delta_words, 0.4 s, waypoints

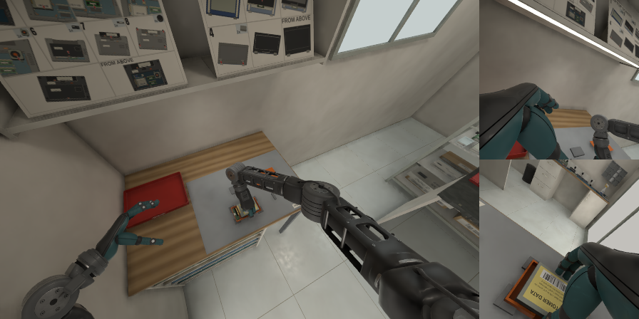R 41 799 298, 0 100 0, 41 0 -91, 64, tips 16 6 125, 24 85 125, 6 85 125, -10 43 56. L -248 493 139, 76 54 36, 35 13 -93, 96, tips 15 12 123, 21 -106 124, 4 -106 125, -13 -107 122. Base. Camera 833, 0 80 60, 100 0 0

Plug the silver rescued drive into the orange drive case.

R down 12 near 1 tipaway 0 close 14t503539493i499480498m500480496r500500500 L right 0 B499500500
